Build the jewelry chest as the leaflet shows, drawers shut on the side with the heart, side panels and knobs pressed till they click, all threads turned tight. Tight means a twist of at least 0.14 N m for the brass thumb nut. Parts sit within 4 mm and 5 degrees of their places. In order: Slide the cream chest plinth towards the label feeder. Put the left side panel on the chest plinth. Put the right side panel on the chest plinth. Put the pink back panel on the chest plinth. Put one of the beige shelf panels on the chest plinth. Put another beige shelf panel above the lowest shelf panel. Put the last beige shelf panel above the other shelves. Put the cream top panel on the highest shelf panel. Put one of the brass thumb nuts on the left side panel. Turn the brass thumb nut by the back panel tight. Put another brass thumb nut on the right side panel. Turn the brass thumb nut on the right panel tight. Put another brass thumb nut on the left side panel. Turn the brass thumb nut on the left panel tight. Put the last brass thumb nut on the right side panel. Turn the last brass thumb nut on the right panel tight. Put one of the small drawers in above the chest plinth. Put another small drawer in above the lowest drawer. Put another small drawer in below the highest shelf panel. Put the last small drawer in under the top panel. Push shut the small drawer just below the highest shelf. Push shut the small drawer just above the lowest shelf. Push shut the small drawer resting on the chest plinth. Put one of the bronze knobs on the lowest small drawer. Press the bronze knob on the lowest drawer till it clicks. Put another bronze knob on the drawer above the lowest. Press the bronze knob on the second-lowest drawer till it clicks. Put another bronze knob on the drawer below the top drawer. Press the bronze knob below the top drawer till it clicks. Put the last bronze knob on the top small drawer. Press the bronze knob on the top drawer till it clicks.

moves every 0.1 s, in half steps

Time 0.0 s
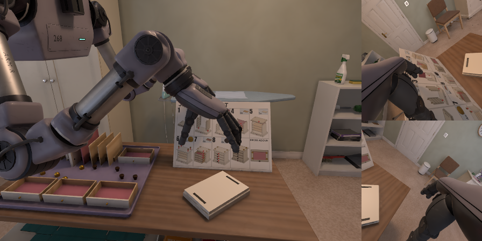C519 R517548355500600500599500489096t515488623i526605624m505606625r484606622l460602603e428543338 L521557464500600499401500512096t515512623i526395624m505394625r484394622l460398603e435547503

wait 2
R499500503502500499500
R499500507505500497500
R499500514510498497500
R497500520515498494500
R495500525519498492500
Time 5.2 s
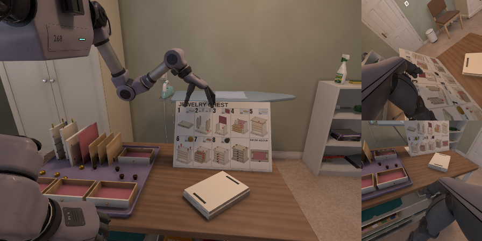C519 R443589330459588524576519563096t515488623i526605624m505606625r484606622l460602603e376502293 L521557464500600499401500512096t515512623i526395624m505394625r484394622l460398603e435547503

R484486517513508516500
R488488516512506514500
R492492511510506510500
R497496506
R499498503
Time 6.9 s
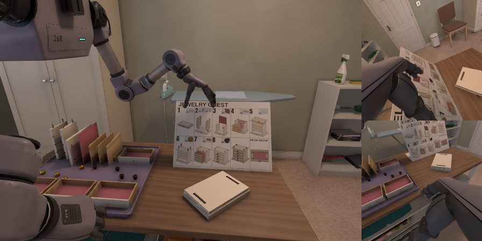C519 R440585334450579536577521560096t515488623i526605624m505606625r484606622l460602603e377501293 L521556457501597477400501498096t515512623i526395624m505394625r484394622l460398603e434548503

L497488465463478504500
L497486465460476506500
L498480462455474506500
L496478463450474509500
L495474462447472511500
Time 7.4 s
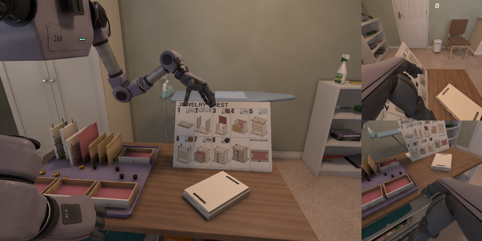C519 R440585334450579536577521560096t515488623i526605624m505606625r484606622l460602603e377501293 L520550446505582443403491478096t515512623i526395624m505394625r484394622l460398603e431549502

L496470463442470515500
L497466465441470516500
L497464470438468520500
L496462471432466525500
L497458474429466529500
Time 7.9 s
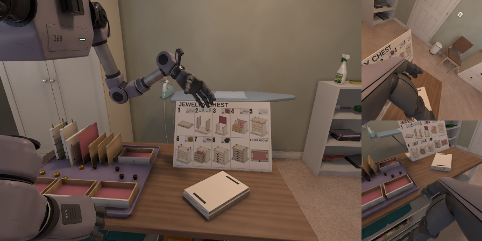C519 R440585334450579536577521560096t515488623i526605624m505606625r484606622l460602603e377501293 L520541437515546413414462465096t515512623i526395624m505394625r484394622l460398603e426550501

L499458480427468533500
L498456488423468534500
L499456494422468540500
L499458498419470544500
L502462504418472546500
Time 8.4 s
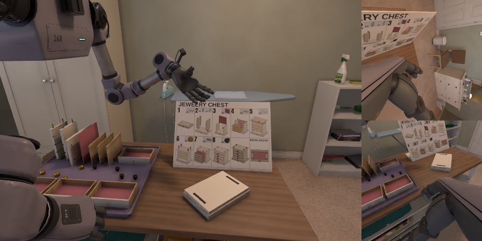C519 R440585334450579536577521560096t515488623i526605624m505606625r484606622l460602603e377501293 L520526433540485410447416490096t515512623i526395624m505394625r484394622l460398603e422551500

L501464511416474550500
L501466515412476552500
L501472518413478554500
L500476521410480557500
L500476525402482559500
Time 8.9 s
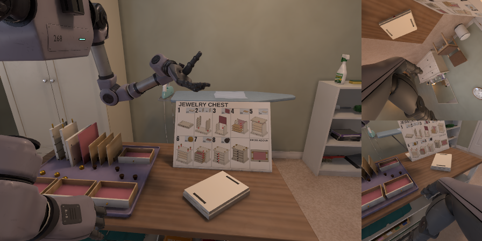C519 R440585334450579536577521560096t515488623i526605624m505606625r484606622l460602603e377501293 L522516438574455450487417555096t515512623i526395624m505394625r484394622l460398603e416552498

L503474530397486558500
L504472537387488561500
L507472546378488561500
L510476556368488559500
L512486569358488561500
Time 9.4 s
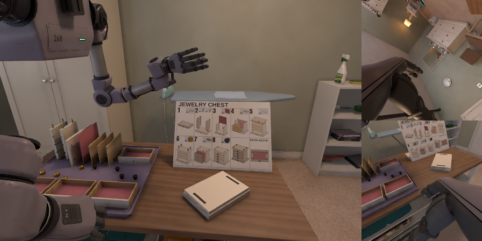C519 R440585334451579536577521560096t515488623i526605624m505606625r484606622l460602603e377501292 L525510451598479499503506600096t515512623i526395624m505394625r484394622l460398603e409553494

L512504577352488559500
L512522582353488556500
L510542578356488553500
L509558579355484551500
L507572580364478548500
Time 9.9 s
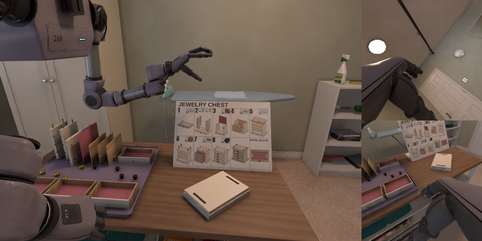C519 R440585334451579536577521560096t515488623i526605624m505606625r484606622l460602603e377501292 L527520472593536496465592518096t515512623i526395624m505394625r484394622l460398603e400553486

L507580580388472544500
L508580575422470542500
L509570563461472541500
L509562554491480543500
L505556538512494543500
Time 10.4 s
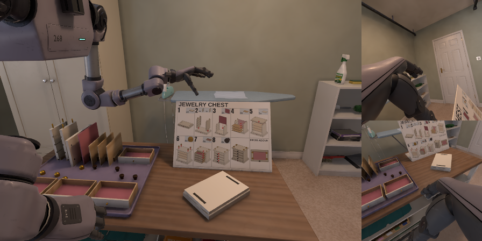C519 R440585334451579536577521560096t515488623i526605624m505606625r484606622l460602603e377501292 L529540489576563485438564455096t515512623i526395624m505394625r484394622l460398603e401553486

L502552529520504546500
L496546518522510545500
L492540506522516541500
L488536499520522537500
L484532495519526535500
